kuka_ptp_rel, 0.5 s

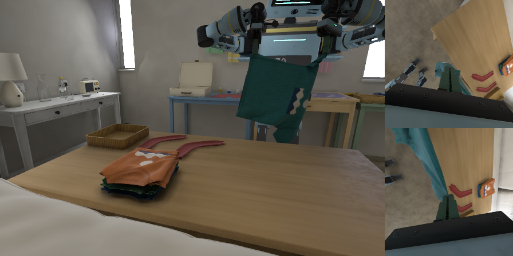R joints 109 44 -73 123 83 -101 -13, 430 -176 419, 40 -1 -92, 92 0 40, 2. L joints 110 36 -75 115 89 -100 -58, 431 129 420, 28 -4 -96, 66 -72 22, 2. Torso joints 499. Base. Camera 1579 -133 354, -92 -29 -27, -30 95 0

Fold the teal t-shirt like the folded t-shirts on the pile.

R: PTP_REL {A1 1.36, A2 -0.50, A3 0.96, A4 1.11, A5 -0.90, A6 -0.49, A7 1.25}
R: GRIP(3.5)
L: PTP_REL {A1 -2.25, A2 -0.84, A3 -1.48, A4 -1.30, A5 -0.26, A6 -0.28, A7 -19.38}
L: GRIP(2.4)
